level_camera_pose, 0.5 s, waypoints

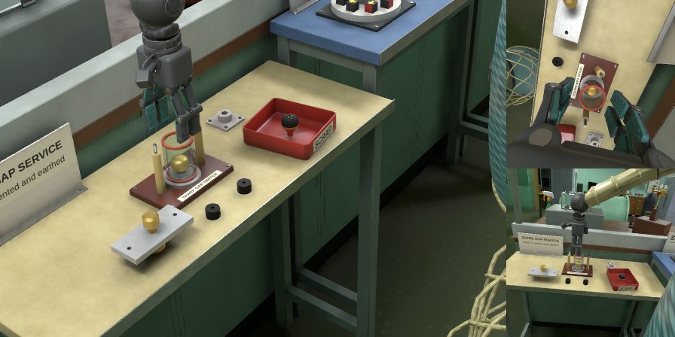R -185 776 1252, -1 100 -1, -78 0 63, 64. Base. Camera 918, -3 58 82, 100 6 0
R454694563499600499422500563064 B500500500

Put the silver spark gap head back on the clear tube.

R449694532500600500422500563064
